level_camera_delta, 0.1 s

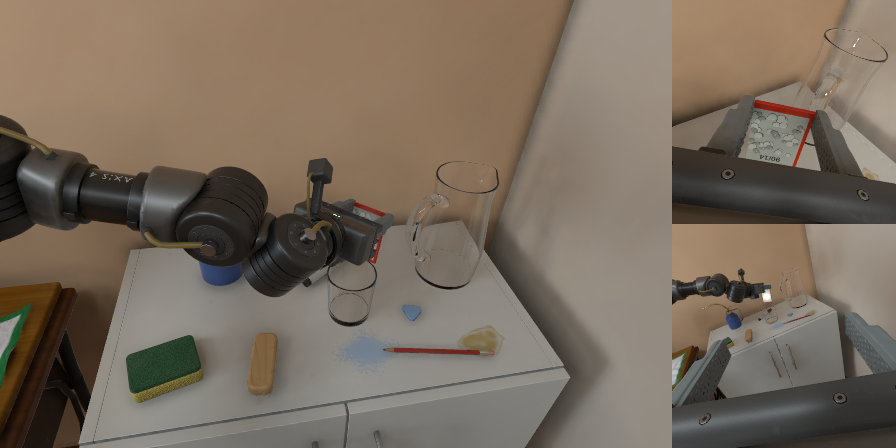R 110 240 -246, 12 7 99, 99 5 -12, 110. L 62 384 522, 51 30 80, 84 0 -54, 55. Camera 572, 2 61 79, 100 -4 0

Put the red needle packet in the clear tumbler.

R500500500 L500501500500500500496
